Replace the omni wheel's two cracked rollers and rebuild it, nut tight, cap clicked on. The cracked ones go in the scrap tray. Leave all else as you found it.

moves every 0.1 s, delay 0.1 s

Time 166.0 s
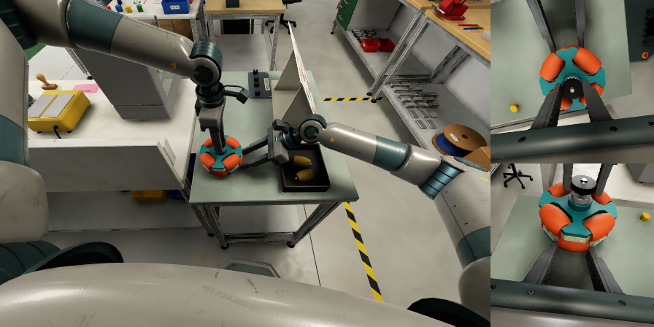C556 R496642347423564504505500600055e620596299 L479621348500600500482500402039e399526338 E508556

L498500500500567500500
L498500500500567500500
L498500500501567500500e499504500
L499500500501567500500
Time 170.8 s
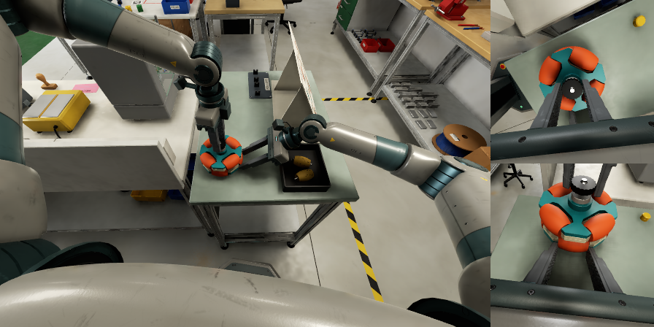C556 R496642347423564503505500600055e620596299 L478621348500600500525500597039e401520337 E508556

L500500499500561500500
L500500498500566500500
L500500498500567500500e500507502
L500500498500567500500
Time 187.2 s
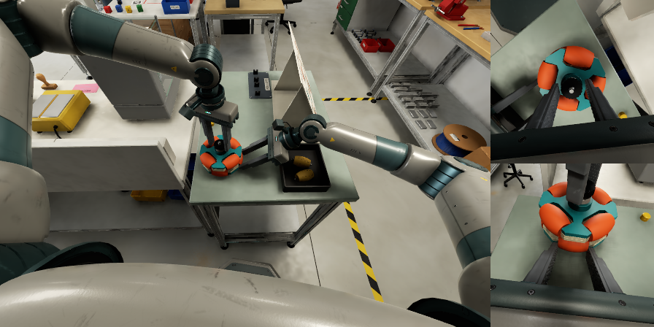C556 R496642347423564503505500600055e620596299 L478623348500600500402500522050e398529338 E508556

L500499498500433500500e502495500
L500499499500433500500
L500499499500433500500
L500499499500433500500e502499501
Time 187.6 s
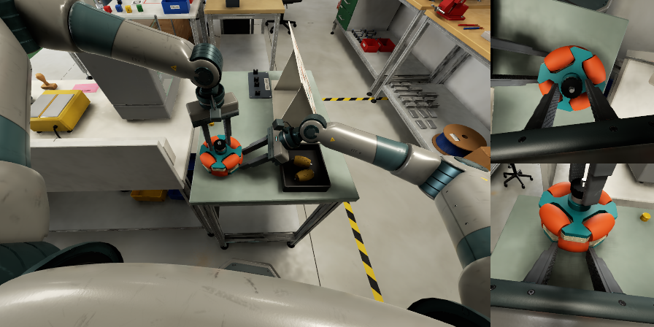C556 R496641347423564503505500600055e620596299 L478622348500600500412500452050e398527338 E508556

L500499499500433500500
L500499499500433500500e501496500
L500500498500433500500
L500499499501433500500
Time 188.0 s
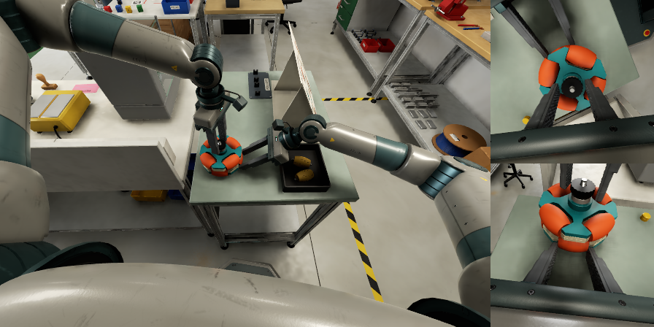C556 R496642347423564503505500600055e620596299 L478623348500600500475500403050e399527338 E508556

L500499499501433500500e501497500
L500499499501433500500
L500499499500433500500
L500499498500433500500e504497501
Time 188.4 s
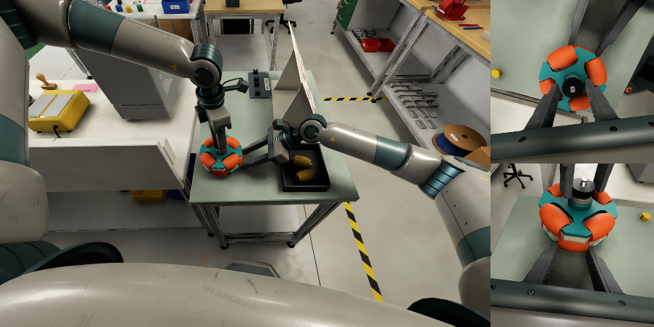C556 R496641347423564503505500600055e620596299 L478622348500600500563500422050e399525338 E508556

L500499499500433500500
L500499499500433500500
L501499499500433500500e501496500
L501499498500433500500
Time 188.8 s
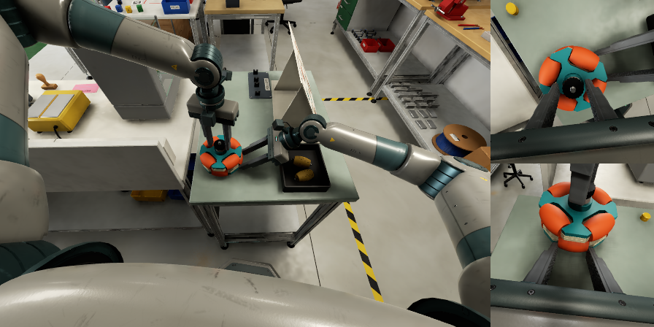C556 R496642347423564503505500600055e620596299 L478623348500600500600500493050e400524338 E508556

L500499499501433500500
L500499499500433500500e502496500
L500499499500433500500
L500499499500433500500
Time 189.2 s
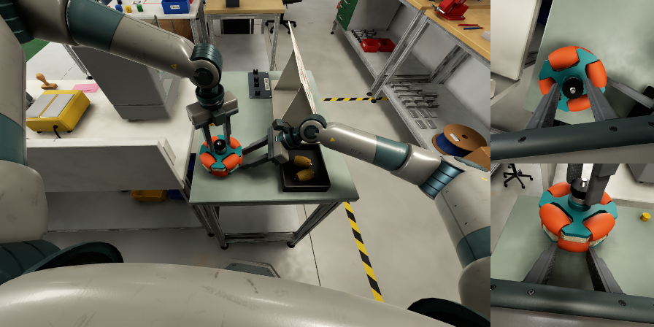C556 R496641347423564503505500600055e620596299 L478623348500600500580500560050e400523338 E508556

L500500499500437500500
L500499499500456500500e503496500
L500499499500481500476
L500499499500515501500
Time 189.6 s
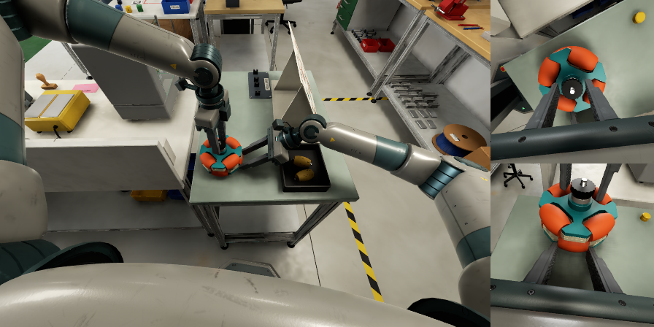C556 R496641347423564503505500600055e620596299 L478623348500600500524500597039e401521337 E508556

L500499499500541500500
L500499499500557500500
L500499498500562500500e499505501
L500499498500563500500
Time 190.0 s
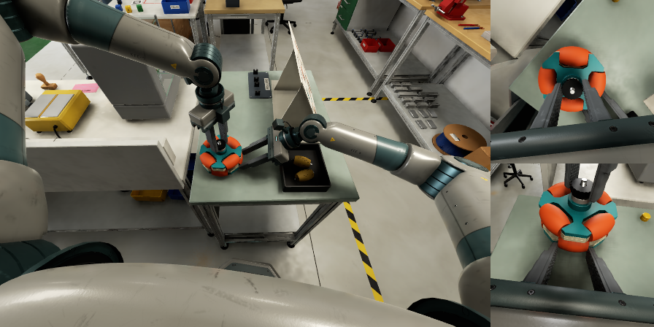C556 R496641347423564503505500600055e620596299 L478622348500600500566500575039e400522337 E508556

L500499498500563500500
L500499498500563500500e501506502
L500499498500563500500
L499499498500563500500e500503501
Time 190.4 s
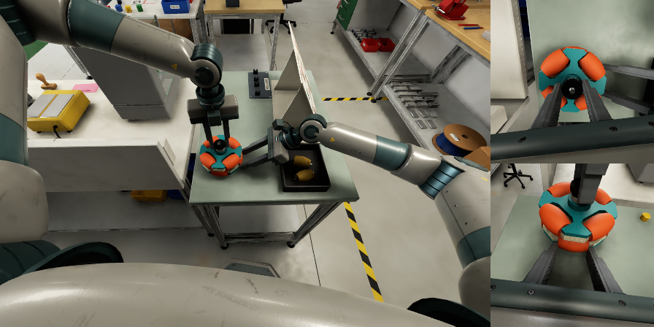C556 R496642346423564503505500600055e620596299 L478623348500600500600500498039e400524338 E508556

L499499498500562500500
L499499498500562500500
L499499498500563500500e500505501
L499499498500563500500
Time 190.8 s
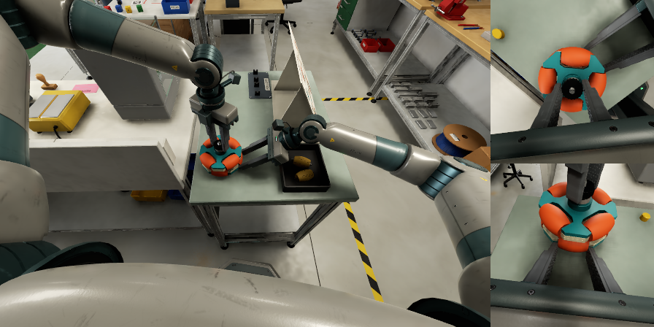C556 R496642347423564504505500600055e620596299 L478623348500600500571500429039e399526338 E508556

L498499498500563500500
L498499498500563500500e499503500
L498499499500563500500
L498499499500563500500
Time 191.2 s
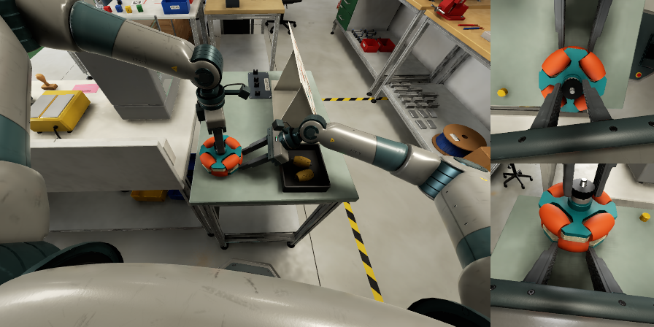C556 R496642347423564504505500600055e620596299 L479623348500600500511500401039e399527338 E508556

L498499499500559500500e499503500
L498499499500542500500
hold
hold
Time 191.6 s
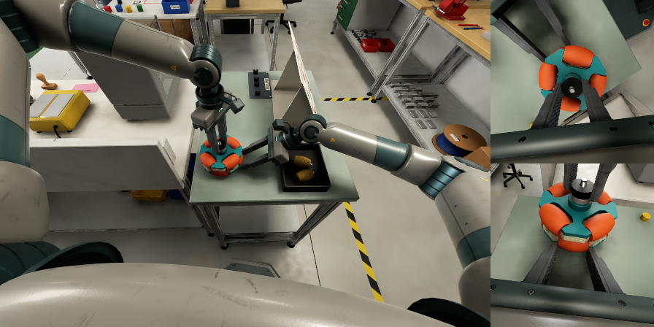C556 R496641347423564504505500600055e620596299 L478623348500600500450500414038e398527338 E508556

hold
hold
L500499499500525500500
L500499499501548500500
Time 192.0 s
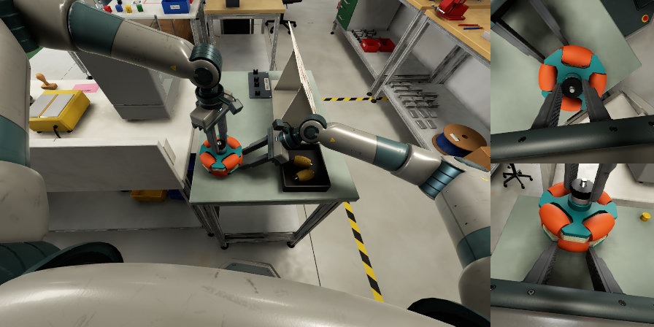C556 R496641347423564504505500600055e620596299 L478623348500600500444500417038e398527338 E508556

L500499499501565500500e501503501
L500499498501569500500
L500499498500570500500
L500499498500566501500e500502501
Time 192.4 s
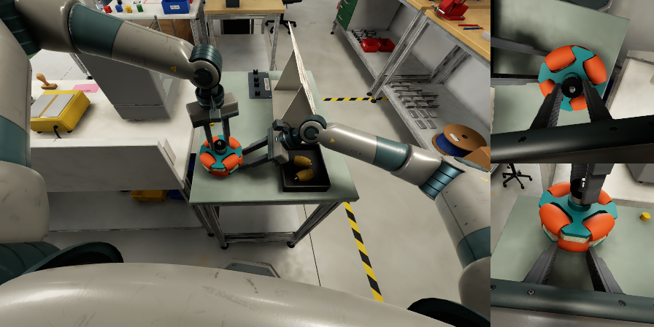C556 R496642347423564504505500600055e620596299 L478623348501600500402501482039e398528338 E508556

L499500499500546501500
L499499499500525501500
hold
hold
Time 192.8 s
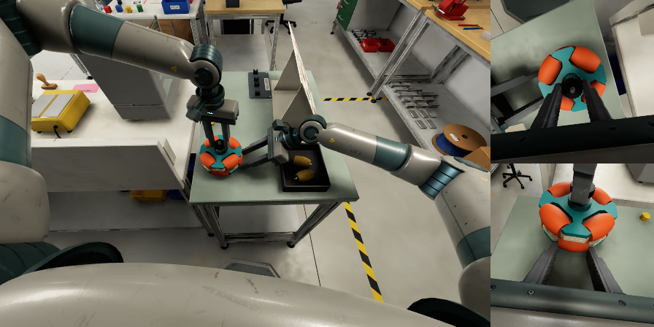C556 R496642347423564504505500600055e620596299 L478623348500600500402500522039e398528338 E508556

hold
R500499499500499499514 L499499499500500500517
hold
hold
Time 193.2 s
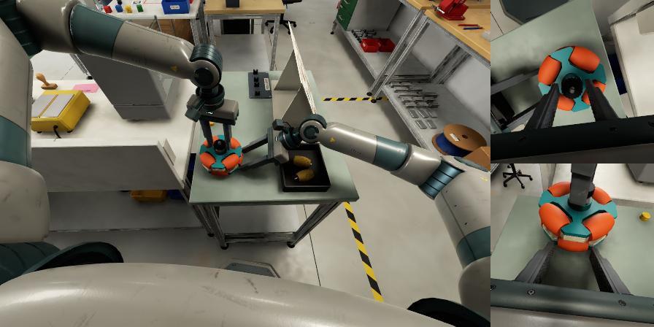C556 R496641347424564504505500600069e620596299 L478623348500600500403500522056e398528338 E508556

R500500498500500500500
R502498498 L501497499
R512492496 L500483500
R524482492 L499469504501500500486
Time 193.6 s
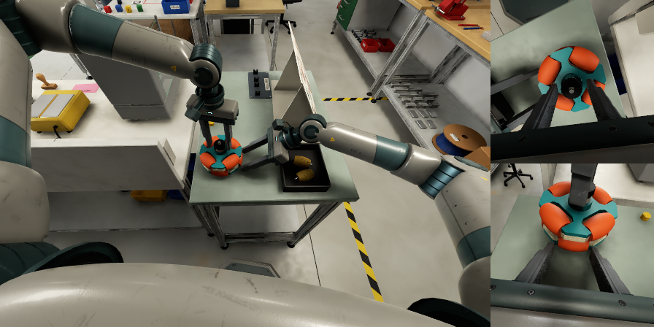C556 R497641346424564503505500600069e620596299 L478622348500600500403500523056e398528338 E508556

R529470483 L494462518
R526461474 L489466533
R517460470 L484483548e497499498
R508466473 L482501556e500508502
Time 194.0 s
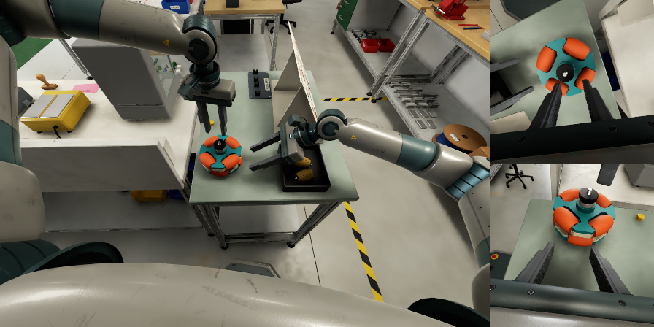C556 R506631341424564504505500600069e628591295 L476611356500600500403500523042e395523336 E508556

R502479482 L481518558e504516506
L481527557500500500500e507521508
L482533554
L483537551
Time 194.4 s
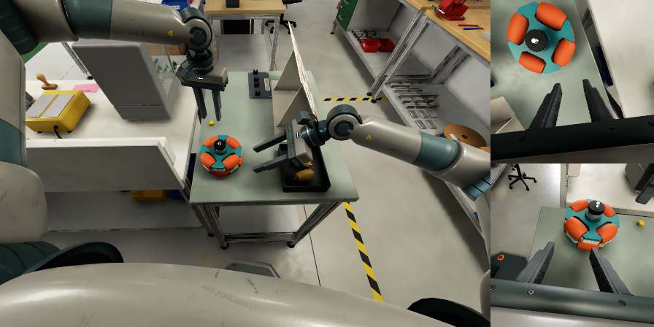C556 R507624335424565504505500600069e633586292 L469618378501600499403501523042e396530338 E508556

L484542546
L486544540
L490541529
L494534518
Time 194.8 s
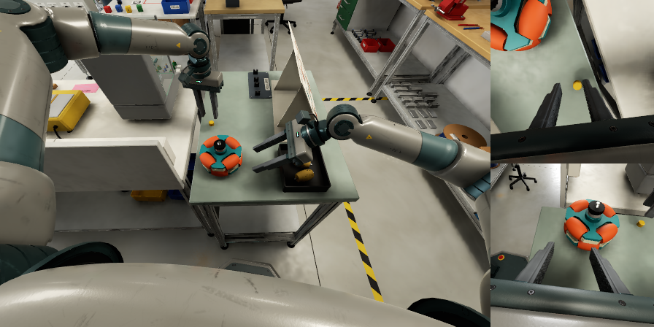C556 R507624335424565503505500600069e633586292 L464631392500600498403501523042e400538340 E508556

L498521508
R500499498
hold
L500500498
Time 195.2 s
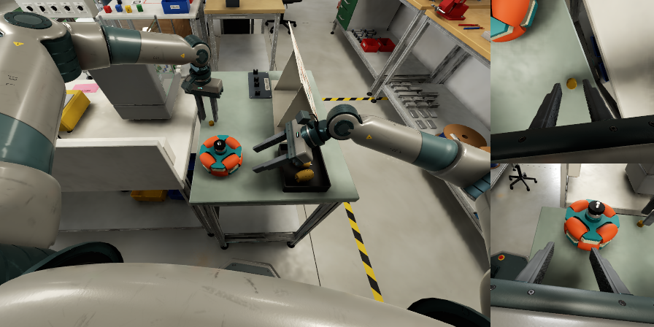C556 R507624335424564503505500600069e633586292 L463638395500600499403500523042e402543341 E508556

hold
L500501499
L500507499
L500514499
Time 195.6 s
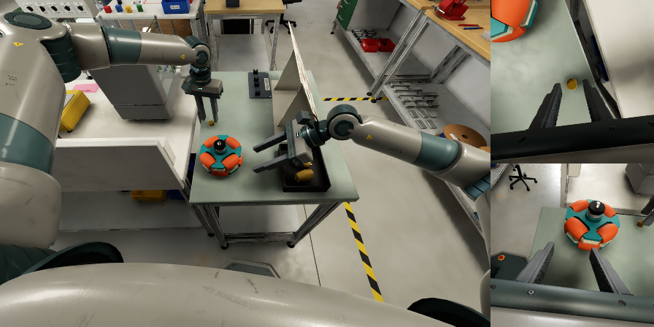C556 R507624335424564503505500600069e633586292 L463639395500600500403500523042e402544342 E508556

L500518499
L500516499
L500509499
hold
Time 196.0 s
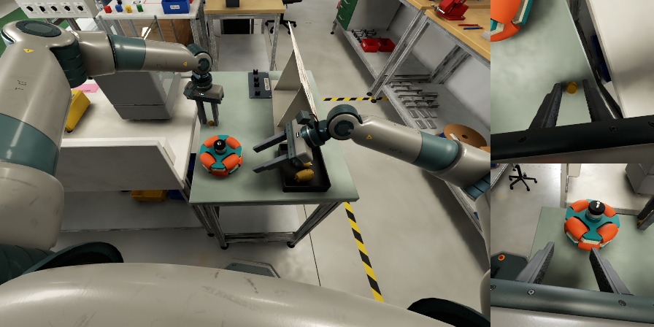C556 R507624335424564503505500600069e633586292 L463645395500600500403500523042e403547342 E508556

L500500499
hold
L500499499500500500460
L500499499500500500460
L500499499500500500460
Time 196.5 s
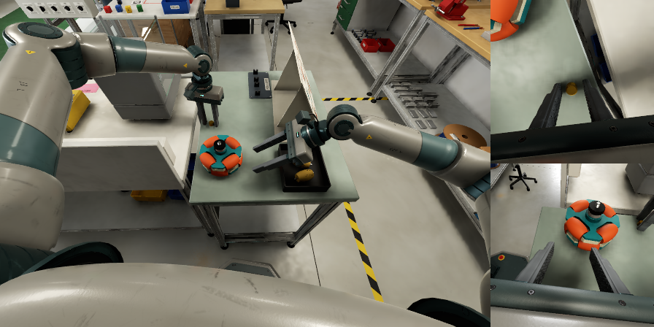C556 R507624335424564503505500600069e633586292 L463645395500600500403500523027e403548342 E508556

L500499499500500500490
L500499499500500500490
L500499499500500500490
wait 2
Re498501501 L501486497e502491500
L502472494
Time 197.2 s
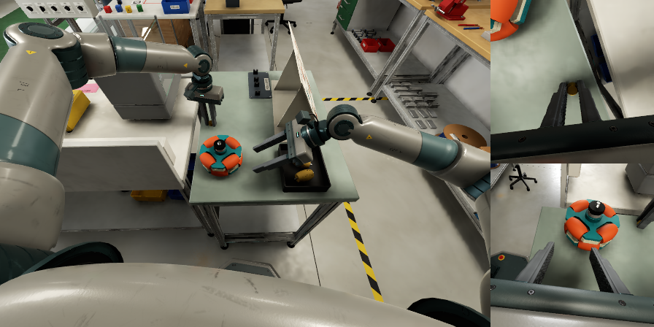C556 R507624335424564503505500600069e633586292 L463645396500600499403500523021e403548342 E508556

L504457485
L507452474
L510453463
L514457456
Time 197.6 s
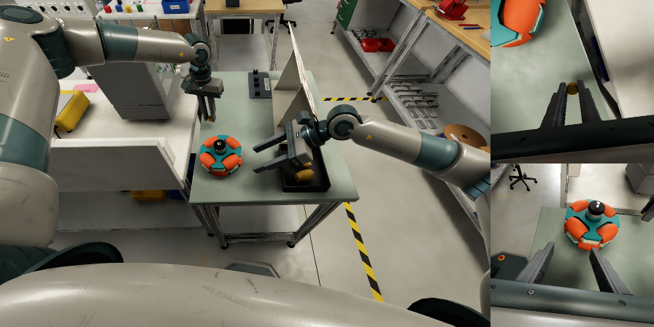C556 R507624335424564503505500600069e633586292 L464633391500600500403500523021e400540340 E508556

L515463450e493473493
L517468447e496475494
L517473443
L518477441
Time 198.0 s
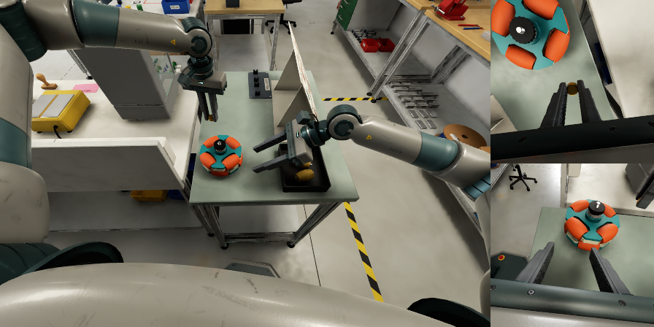C556 R507624335424564503505500600069e633586292 L470619373500600501403500523021e395528337 E508556

L518482441
L517488444
L514498455
L510506468
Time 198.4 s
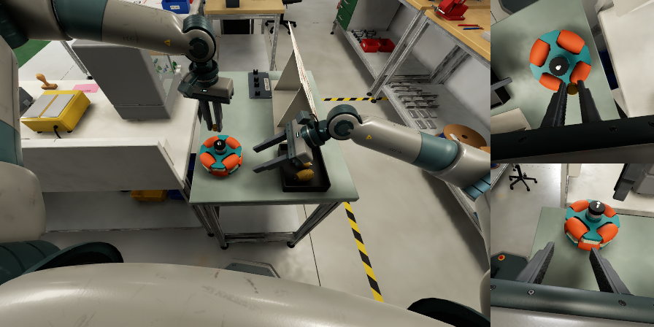C556 R507624335424564503505500600069e633586292 L476613354500600501403500523021e396524336 E508556

L505507483
hold
L500501498500500500500
Le504498501
